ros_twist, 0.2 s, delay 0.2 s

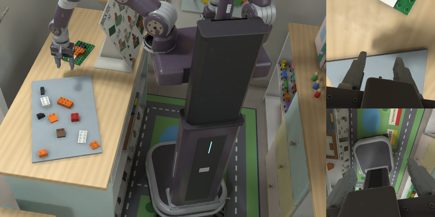R 329 -119 958, 0 0 -100, 0 -100 0, 94. L 283 570 849, 1 0 -100, -29 -96 0, 51. Base. Camera -1070 444 2065, 64 -17 -75, -18 -98 6

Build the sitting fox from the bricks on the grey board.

right_twist: {linear: {x: 0.000, y: 0.000, z: 0.000}, angular: {x: 0.00, y: 0.00, z: 0.00}}
right_gripper: {position: 0.094}
left_twist: {linear: {x: -0.228, y: 0.061, z: -0.004}, angular: {x: 0.00, y: 0.00, z: 0.55}}
left_gripper: {position: 0.051}
cmd_vel: {linear: {x: 0.000, y: 0.000}, angular: {z: 0.00}}
